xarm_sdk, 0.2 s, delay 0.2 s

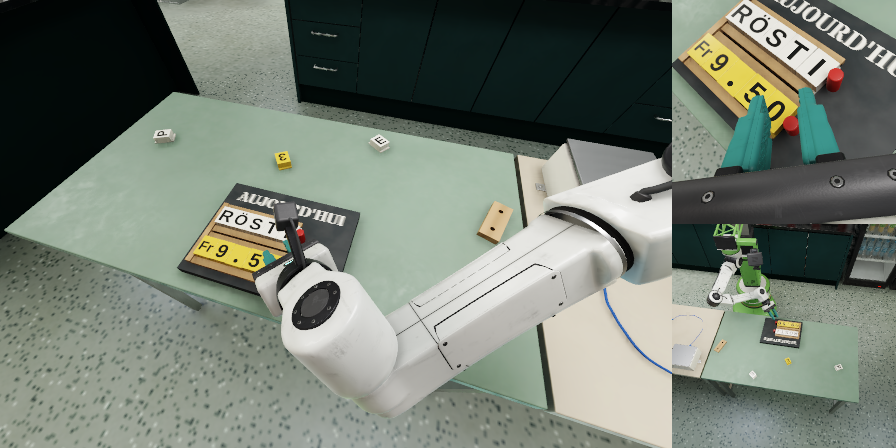R 676 331 117, 55 53 -65, 69 -72 0, 26. Base. Head 10 56. Camera 511 208 485, 54 10 -83, 18 -98 0
arm.set_servo_cartesian([676.4, 330.5, 117.5, 179.7, -49.8, 44.0])
arm.set_gripper_position(236)
base.move(0.0, 0.0, 0.0)
head.move(10.2, 56.5)

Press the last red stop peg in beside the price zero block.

arm.set_servo_cartesian([675.5, 330.5, 120.1, 179.9, -49.7, 43.8])
base.move(0.0, -0.1, 0.0)
